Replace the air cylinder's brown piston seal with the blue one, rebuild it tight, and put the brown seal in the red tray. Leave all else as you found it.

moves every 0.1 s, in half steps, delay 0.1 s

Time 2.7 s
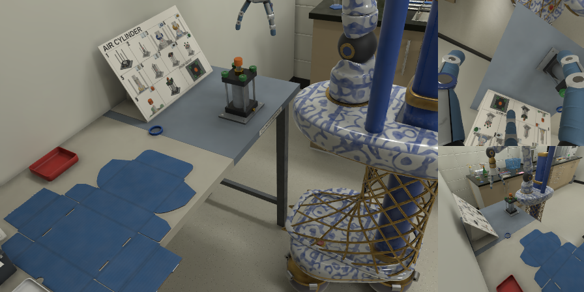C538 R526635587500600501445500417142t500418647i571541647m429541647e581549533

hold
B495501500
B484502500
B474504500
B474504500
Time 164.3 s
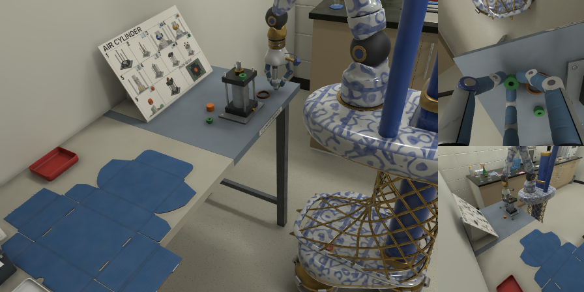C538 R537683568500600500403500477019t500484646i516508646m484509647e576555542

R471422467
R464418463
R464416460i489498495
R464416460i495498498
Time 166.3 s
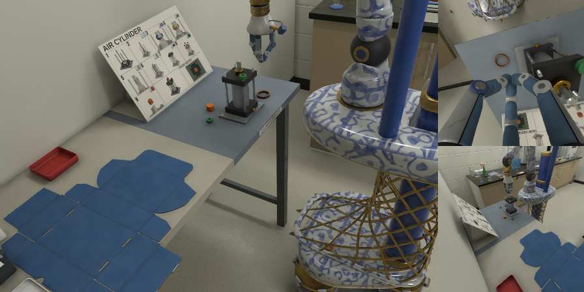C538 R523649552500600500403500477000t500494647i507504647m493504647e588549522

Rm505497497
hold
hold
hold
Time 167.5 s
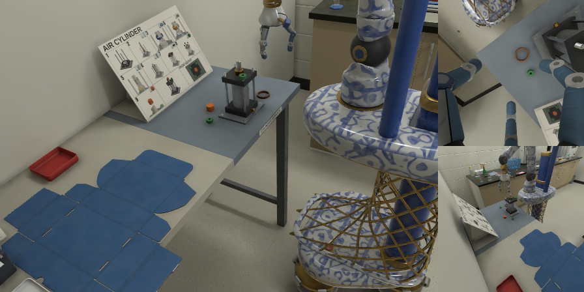C538 R536648568500600500401500517099t500442647i550529647m450529646e592548522

R545498552501538498500
R547498549500538500500
R547496549500538500500
R548496547501538498500
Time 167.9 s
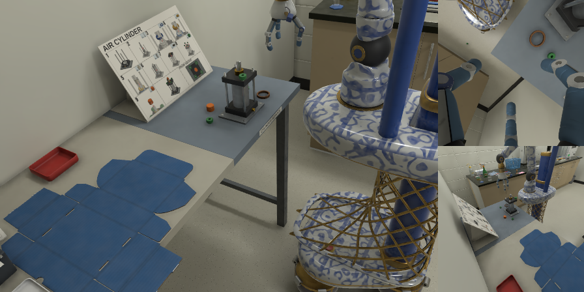C538 R546647579500600500410500544100t500442647i550529646m450529647e593548523

R549498545501538498500
R552498545501538498500
R553498543501538498500
R554498541501538498500
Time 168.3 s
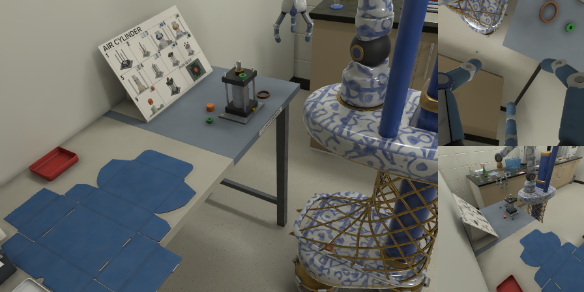C538 R557647588500600500427500568100t500442647i550529646m450529647e594548526

R554498539502540501500
R554498539502540501500
R553498536501538498500
R554498534501538498500
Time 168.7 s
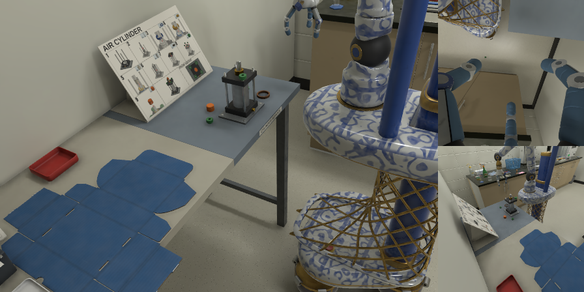C538 R567646596499600500447500585100t500442647i550529646m450529647e594549527

R558498532501538498500
R558498532501538498500
R557500529500538500500
R558502527500538500500
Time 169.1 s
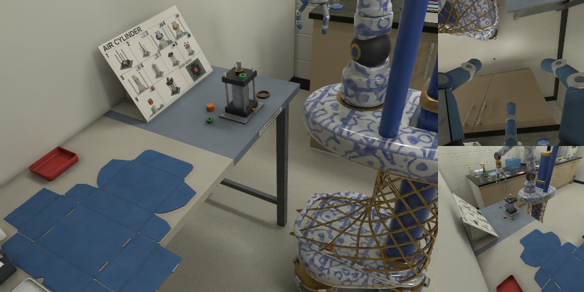C538 R581646603500600500477500597100t500442647i550529646m450529647e595549531

R561500527501538498500
R562500525501538498500
R565500525500538500500
R565500525500538500500
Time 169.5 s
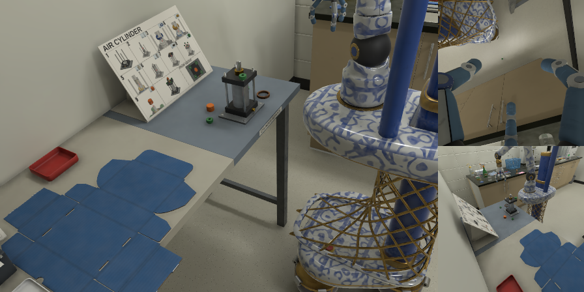C538 R595646609499600500505500600100t500442647i550529646m450529647e596550536

R563500523501538498500
R563500523501538498500
R563500523501536498500
R562500522501536498500
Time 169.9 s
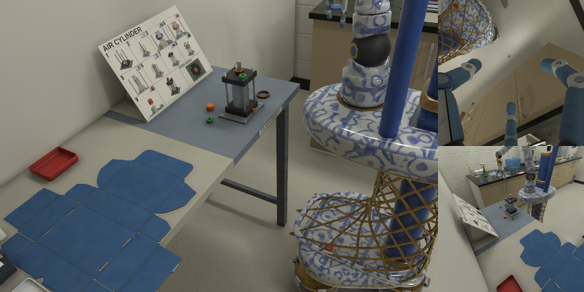C538 R607646614499600500530500595100t500442647i550529646m450529647e597551539

R550500518501530498500
R535500513500520500500
R517500506500510500500
hold
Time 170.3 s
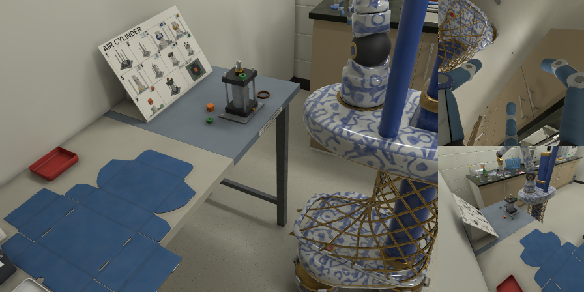C538 R617646617499600500548501588100t500442647i550529646m450529647e599553545

R500500500
hold
hold
R500502500
R500508500e504508498
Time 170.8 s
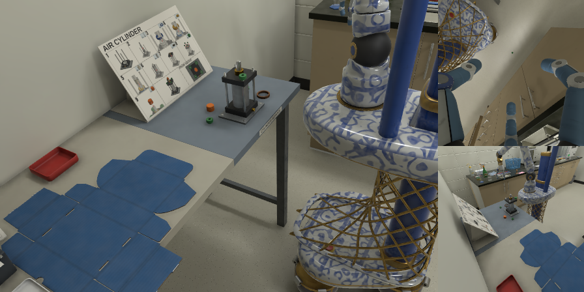C538 R617647617500600500548500588100t500442647i550529646m450529647e598553545

R500516500e504518498
R500522500e501524498
R498528499e500528500
R500534500e500534500
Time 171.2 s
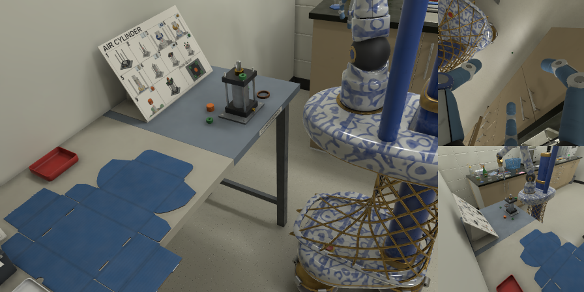C538 R617650617500600500548500588100t500442647i550529646m450529647e599556545

R500540500e500540500
R500544500e499542502
R500550500e500542504
R500546500e501540503
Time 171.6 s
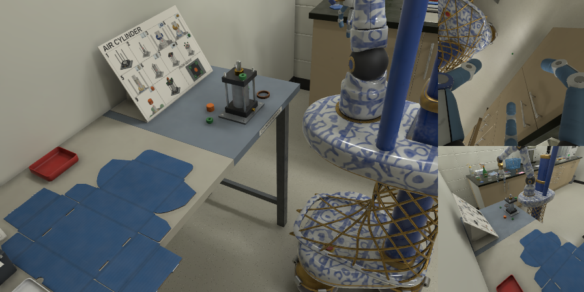C538 R617660617500600500548500588100t500442647i550529646m450529647e599564545

R500542500e500540500
R500538500e501540498
R500540500e501540498
R500540500e500540500
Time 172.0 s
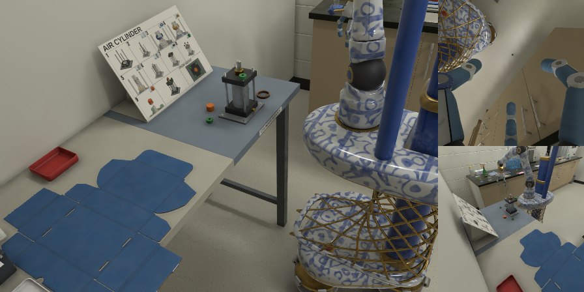C538 R617670617500600500548500588100t500442647i550529646m450529647e599575545

R500538500e498540499
R500538500e498540499
R500542500e500542500
R500540500e501542498
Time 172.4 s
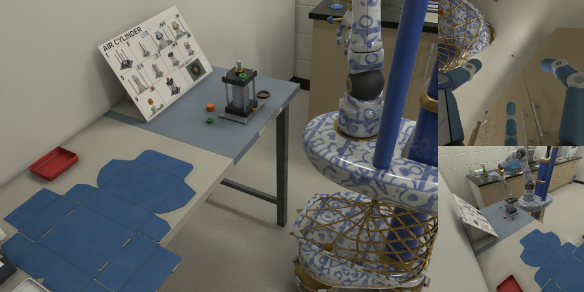C538 R617679617500600500548500588100t500442647i550529646m450529647e599584545

R500542500e500542500
R500540500e500542500
R500544500e500542500
R500542500e500542500
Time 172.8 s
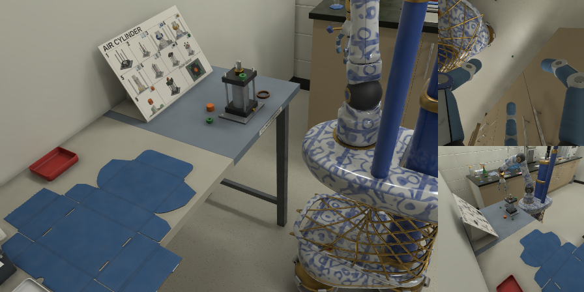C538 R617687617500600500548500588100t500442647i550529646m450529647e599591545

R500540500e500542500
R500538500e499542497
R500542500e500542500
R500542500e500542500
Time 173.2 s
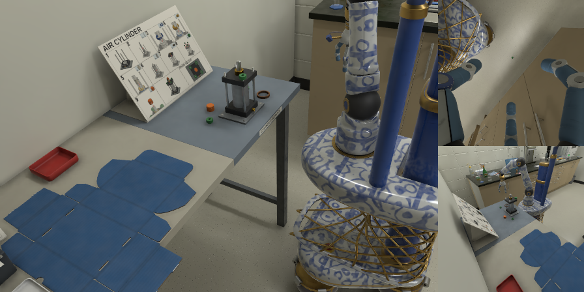C538 R617697617500600500548500588100t500442647i550529646m450529647e599603545

R500540500e500542500
R500542500e500542500
R500542500e500542500
R500544500e500542500
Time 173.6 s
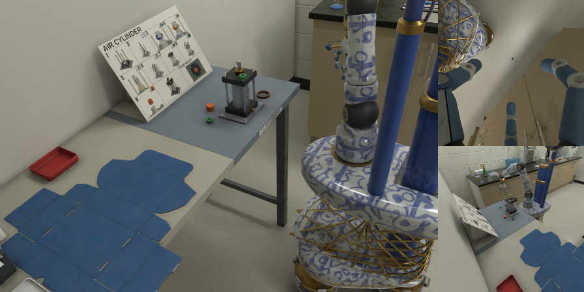C538 R617706617500600500548500588100t500442647i550529646m450529647e599609545

R500540500e500540500
R500538500e500540500
R500540500e500540500
R500540500e501540498
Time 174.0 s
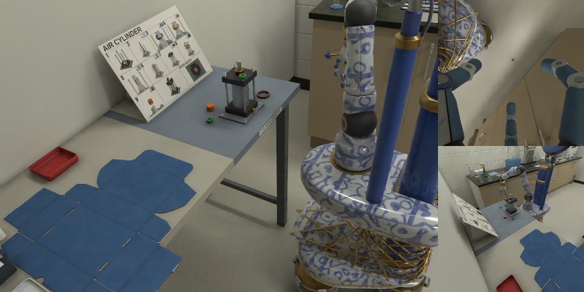C538 R617716617500600500548500588100t500442647i550529646m450529647e599620545

R500540500e501540498
R500540500e498540499
R500540500e498540499
R498538499e501540498
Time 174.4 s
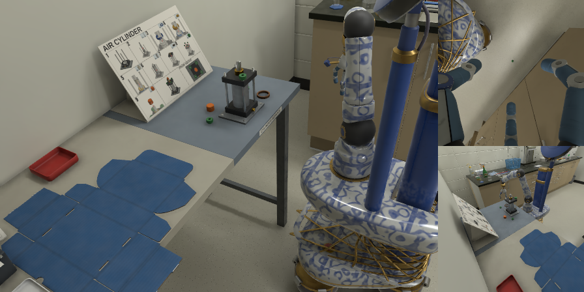C538 R617723617500600500548500588100t500442647i550529646m450529647e599627545

R500540500e501540498
R500540500e500542500
R500540500e500542500
R500542500e500542500
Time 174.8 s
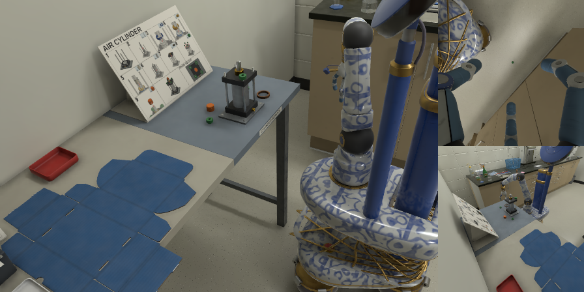C538 R617733617500600500548500588100t500442647i550529646m450529647e599638545

R500542500e500542500
R500540500e500542500
R500536500e499540497
R500532500e499540497
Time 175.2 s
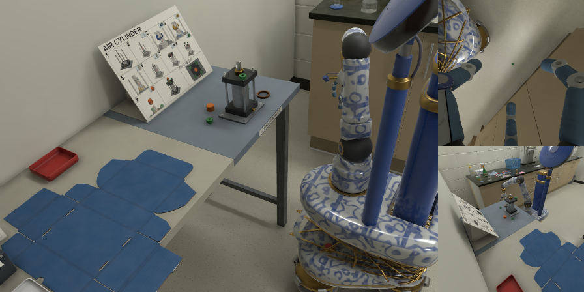C538 R617741617500600500548500588100t500442647i550529646m450529647e599645545

R500524500e500534496
R500518500e501522498
R500512500e500512500
hold
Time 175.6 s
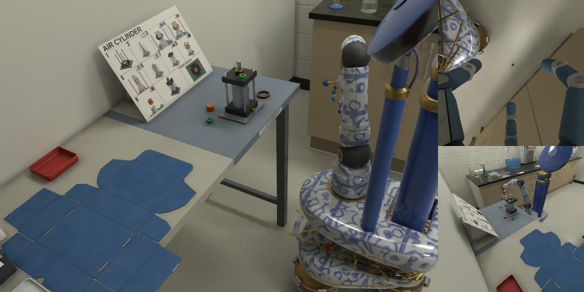C538 R617746617500600500548500588100t500442647i550529646m450529647e599653544

hold
hold
hold
R512520500500494500500t500506500i495497500m504497500
R523542501500488500500t500511500i490494500m509495500
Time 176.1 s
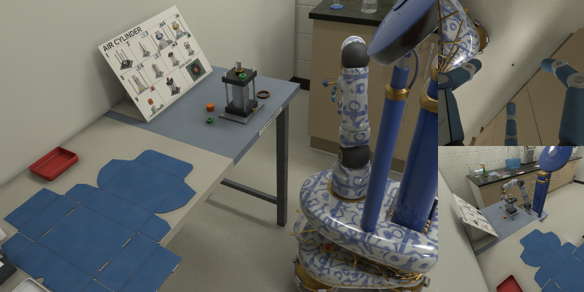C538 R617746617500600500548500588100t500442647i550529646m450529647e599653544

R538566503500480500500t500512500i489494500m510494500
R548584502500472500500i489494500m510494500
R554594504500470500500t500507500i490494500m510494500
R554596504501470498500t500510500i490494500m510494500
